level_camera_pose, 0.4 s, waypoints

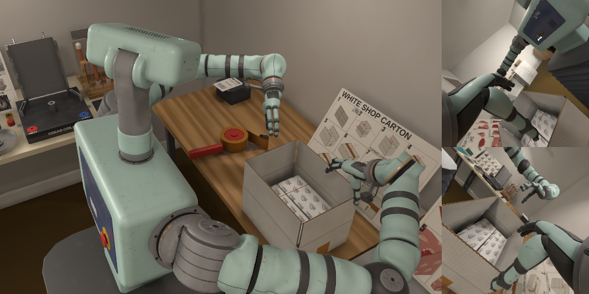R 315 748 746, -10 98 19, -47 -21 85, 81, tips 13 -17 100, 18 95 101, 4 96 102. L 141 697 922, 1 88 -47, -1 47 88, 81, tips 13 13 102, 18 -91 103, 4 -91 105. Base. Camera 997, 0 64 77, 100 0 0
R579687437490598519453479585081t500500500i500500500m500500500 L535674481501588453499547588081t500500500i500500500m500500500 B500500500

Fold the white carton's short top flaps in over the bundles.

R578687437490598518453479585081t500500499 B501498504
